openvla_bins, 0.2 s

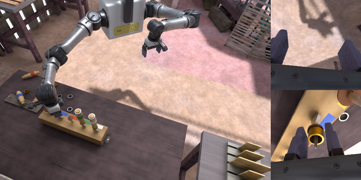R -427 121 937, -7 61 79, -43 -73 53, 33. L 102 -243 1093, -6 61 79, -89 33 -32, 94. Base. Camera 983, 6 -61 -79

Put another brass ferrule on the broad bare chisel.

128 128 128 128 128 128 110 128 128 128 128 128 128 255 128 128 128
